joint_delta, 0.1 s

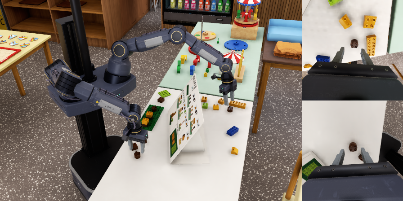R joints 4 69 29 80 -60 57 -68, 538 -58 54, 0 0 -100, -86 -51 0, 52. L joints 35 60 -6 47 -6 50 -27, 581 569 72, 21 3 -98, -15 99 0, 52. Torso joints 550. Base. Camera 1469 -619 1118, -66 47 -58, 61 79 -5

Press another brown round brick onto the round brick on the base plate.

L510526503472503494496500 B500500500
